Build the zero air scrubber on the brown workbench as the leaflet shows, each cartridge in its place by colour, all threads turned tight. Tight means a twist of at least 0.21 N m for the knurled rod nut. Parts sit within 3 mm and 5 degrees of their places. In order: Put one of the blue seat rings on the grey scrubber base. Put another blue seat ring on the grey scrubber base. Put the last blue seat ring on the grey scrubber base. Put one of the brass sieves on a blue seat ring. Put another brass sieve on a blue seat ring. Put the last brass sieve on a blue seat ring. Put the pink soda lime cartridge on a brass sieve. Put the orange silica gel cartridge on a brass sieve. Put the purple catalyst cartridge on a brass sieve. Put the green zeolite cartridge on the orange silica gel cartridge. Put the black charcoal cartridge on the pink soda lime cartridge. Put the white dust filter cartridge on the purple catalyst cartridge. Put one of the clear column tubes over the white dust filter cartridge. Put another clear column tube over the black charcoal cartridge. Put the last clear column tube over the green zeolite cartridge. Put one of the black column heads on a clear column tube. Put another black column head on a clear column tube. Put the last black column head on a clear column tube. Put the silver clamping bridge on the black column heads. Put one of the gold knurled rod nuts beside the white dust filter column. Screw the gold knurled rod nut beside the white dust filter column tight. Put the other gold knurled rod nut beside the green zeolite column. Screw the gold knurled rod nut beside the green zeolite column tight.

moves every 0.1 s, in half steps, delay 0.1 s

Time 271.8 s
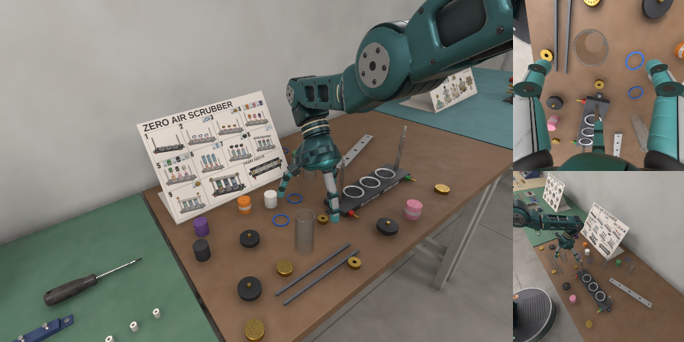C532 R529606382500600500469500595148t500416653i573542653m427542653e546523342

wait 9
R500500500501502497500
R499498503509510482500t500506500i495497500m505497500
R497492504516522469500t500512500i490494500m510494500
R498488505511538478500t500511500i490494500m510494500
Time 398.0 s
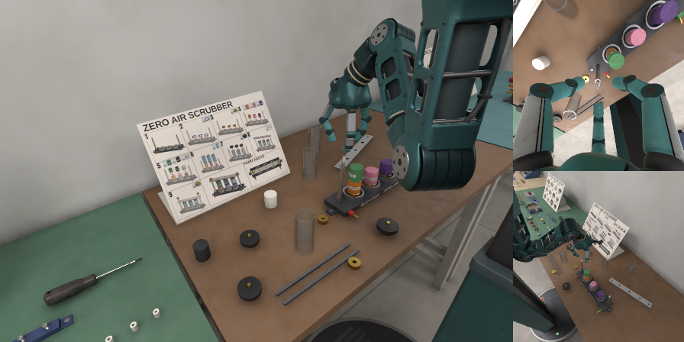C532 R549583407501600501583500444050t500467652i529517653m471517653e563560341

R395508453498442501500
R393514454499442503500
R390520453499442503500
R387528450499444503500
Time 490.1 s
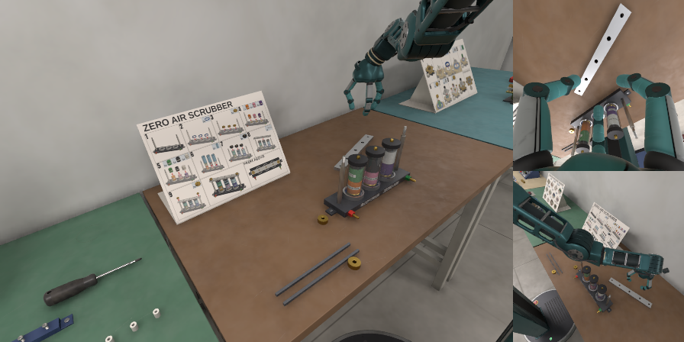C532 R588590482500600500579500438063t500460652i535520652m466520652e587525407

hold
hold
hold
R499506498e499508498
R499520498e500522500
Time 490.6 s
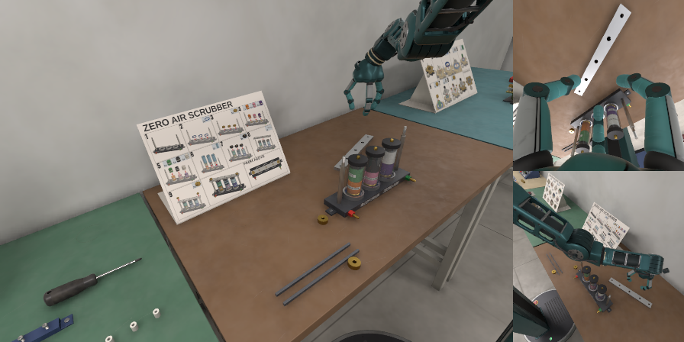C532 R588590482500600500579500438063t500460652i535520652m466520652e587525407

R500534500e500534500
R501544502e500540500
R501552502e501540502
R500550500e500540500
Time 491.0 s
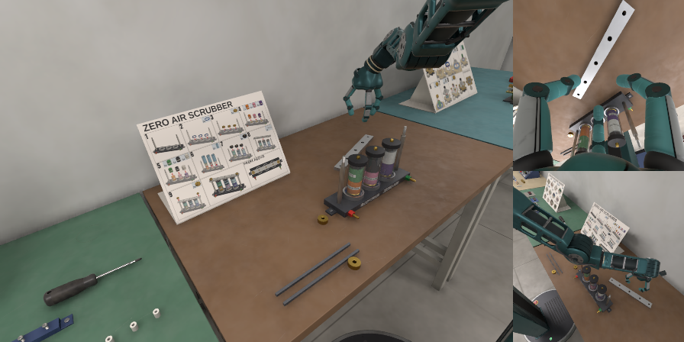C532 R588599482500600500578500438063t500460652i535520652m466520652e588533407

R500542500e500540500
R499538498e500542500
R500540500e500542500
R500542500e500542500
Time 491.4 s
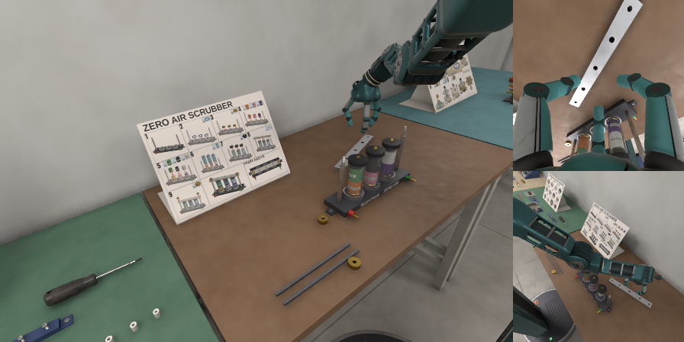C532 R588607482500600500578500438063t500460652i535520652m466520652e588540407

R500540500e500542500
R500540500e500542500
R500544500e500542500
R500540500e500542500
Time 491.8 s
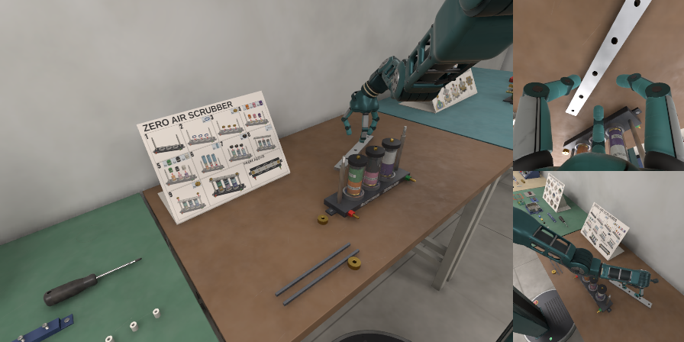C532 R588617482500600500579500438063t500460652i535520652m466520652e588549407

R498534501e499544498
R500526500e499542498
R500512500
R500502500
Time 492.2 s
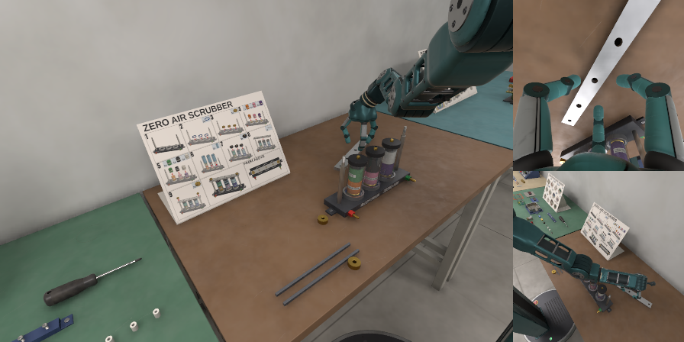C532 R588624482500600500579500438063t500460652i535520652m466520652e587559407

hold
hold
hold
R500518500
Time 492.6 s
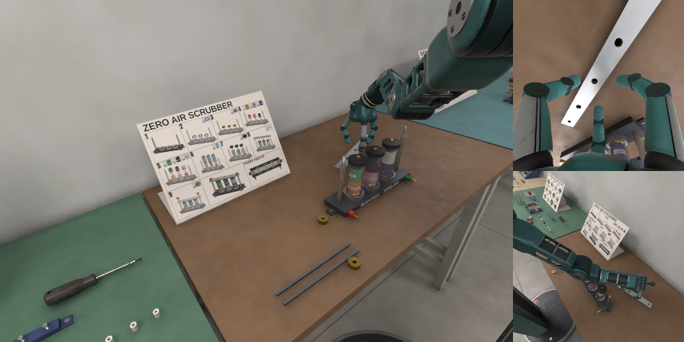C532 R588625482500600500579500438063t500460652i535520652m466520652e587559407

R502536499
R500538500
R500530500
R500518500
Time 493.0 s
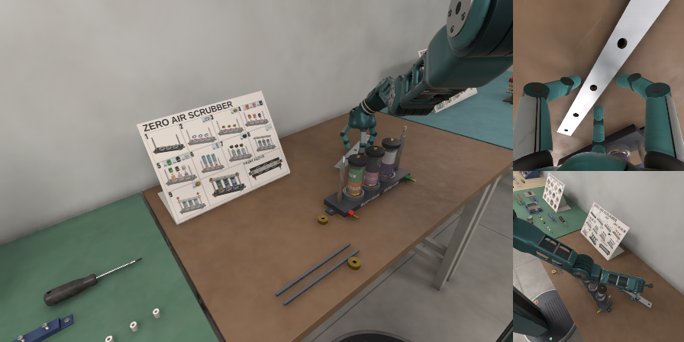C532 R588632482500600500579500438063t500460652i535520652m466520652e588556409

hold
hold
Rt500502500i498499500m502499500
Rt500508500i493496500m507496500
Rt500512500i490494500m510494500
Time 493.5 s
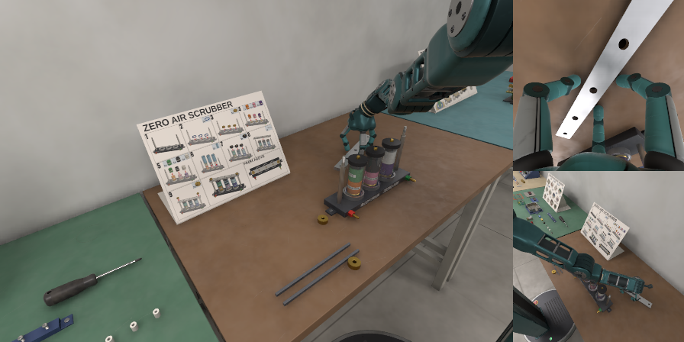C532 R588632482500600500578500438061t500461652i534520652m466520652e588556410

Rt500512500i490494500m510494500
Rt500501500i499500500m501500500
Rt500504498i496498498m504498498
Rt500509496i490494495m510494495
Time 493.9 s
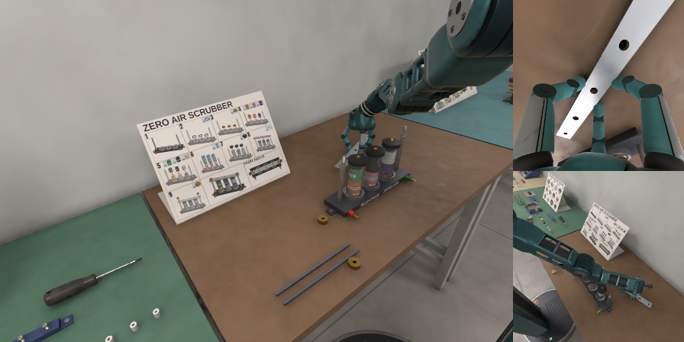C532 R588632482500600500579500438046t500468653i527516653m473516653e588556410

Rt500513495i486492494m514492494
Ri489493495m511493495
Rt500515495i488493495m512493495
Ri490494496m511494496
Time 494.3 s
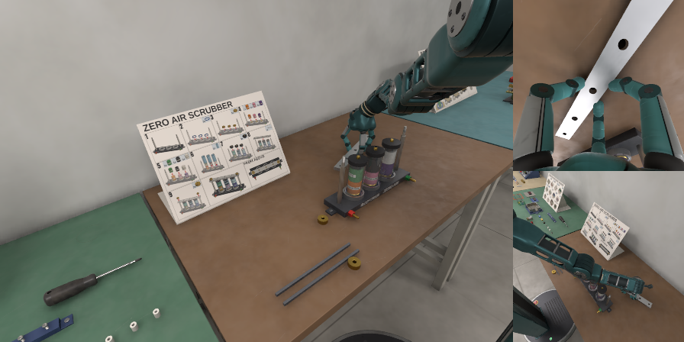C532 R588632482500600500579500438040t500468652i523513650m477513650e588556410

hold
hold
R499502498
R499500498
R499498498
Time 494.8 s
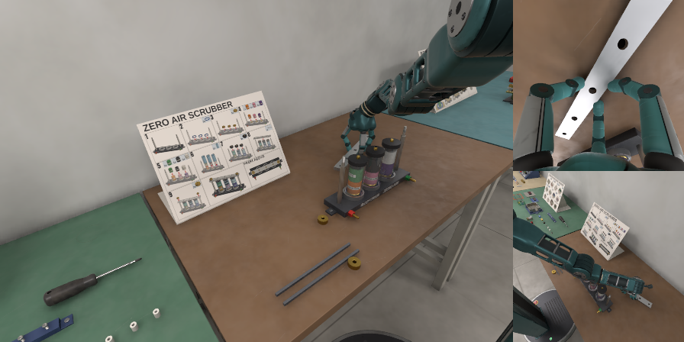C532 R588632482500600500578500438038t500467652i521512650m479512650e588556409

R498496501i492494497m508494497
R498492501
R500488500i492494497m508494496
Ri492494497m508494496
